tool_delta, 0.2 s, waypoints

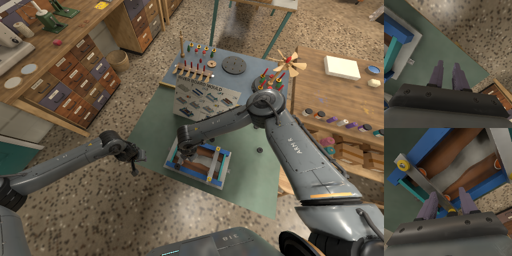R -17 762 145, 0 100 0, 67 0 -75, 50. L -290 754 122, 0 100 0, -99 0 -14, 24. Base. Head -12 67. Camera 1707, 0 92 39, 100 0 0

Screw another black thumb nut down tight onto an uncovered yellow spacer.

R535501504500500482500 L515454499500500508524 B500500500
